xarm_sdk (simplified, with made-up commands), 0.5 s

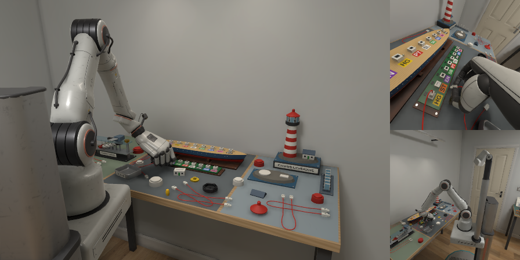R 573 -128 8, 24 -9 -97, -35 -94 0, 0, tips 23 53 154, 26 79 156, 9 64 89, -14 61 80, -31 59 72. Base. Camera -574 -410 534, 95 11 -29, 11 -99 -2
arm.set_servo_cartesian([573.2, -127.6, 7.9, -179.9, -14.8, -20.6])
arm.set_gripper_position(0)
arm.move_thumb(23.3, 52.9, 154.1)
arm.move_index(25.9, 79.4, 156.2)
arm.move_middle(9.3, 64.2, 89.1)
arm.move_ring(-14.0, 61.3, 79.6)
arm.move_little(-31.3, 59.3, 72.5)
base.move(0.0, 0.0, 0.0)

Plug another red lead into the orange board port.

arm.set_servo_cartesian([575.2, -105.5, 86.0, -177.2, -19.9, -20.9])
arm.move_thumb(26.3, 66.7, 148.3)
arm.move_index(27.9, 68.4, 151.2)
arm.move_middle(9.3, 64.5, 88.2)
arm.move_ring(-14.7, 61.9, 78.3)
arm.move_little(-31.4, 60.0, 70.7)
base.move(-0.1, 0.0, 0.0)
